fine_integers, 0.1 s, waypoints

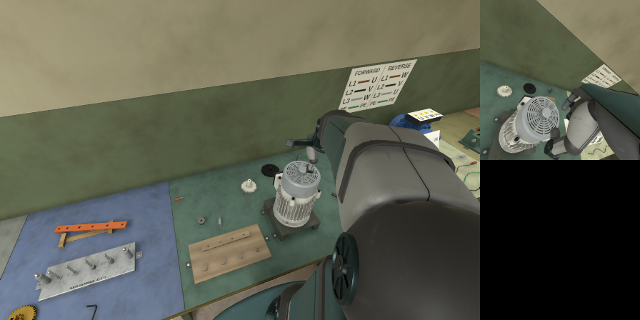R 395 -218 1169, 0 0 -100, 82 -58 0, 26, tips 16 19 107, 16 76 108, 6 44 74. Base. Head -20 43. Camera 18 145 1629, 69 -25 -68, -34 -94 0
39525,-21801,116944,-27889,-14444,1,2565,1575,1893,10663,1615,7551,10787,636,4364,7421,0,0,0,-3497,7505

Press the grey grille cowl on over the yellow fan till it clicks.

done
